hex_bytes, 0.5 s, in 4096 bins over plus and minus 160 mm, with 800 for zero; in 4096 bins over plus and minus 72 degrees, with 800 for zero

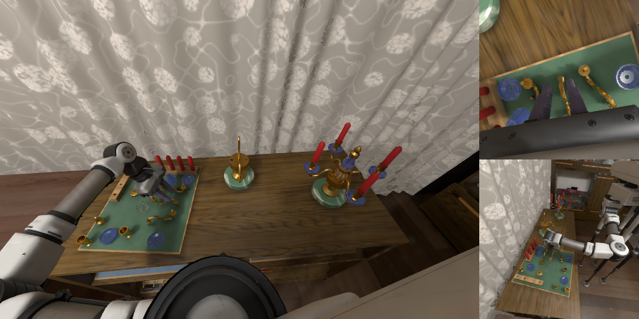R -267 572 355, 39 92 -4, -12 0 -99, 25. Base. Camera 1443, 0 73 69, 100 0 0

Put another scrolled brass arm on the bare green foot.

77E8219028028017F9C4F800800800
